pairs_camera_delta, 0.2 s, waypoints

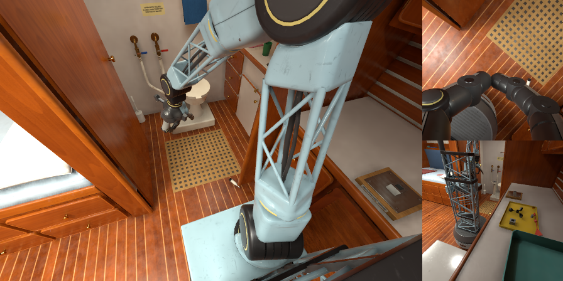R -186 -64 807, -24 48 85, 57 -64 52, 0, tips 0 -13 175, 30 111 168, 0 7 178, -30 111 168. Base. Camera 1550, 0 -64 -77

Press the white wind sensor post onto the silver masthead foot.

position x=+0 y=+16 z=+19 grip=+1 thumb thumb_x=+0 thumb_y=+3 thumb_z=-1 index index_x=+0 index_y=+0 index_z=+0 middle middle_x=+0 middle_y=-4 middle_z=-2 ring ring_x=+0 ring_y=+0 ring_z=+0 | base forward=+0 left=+0 turn_left=+0.0
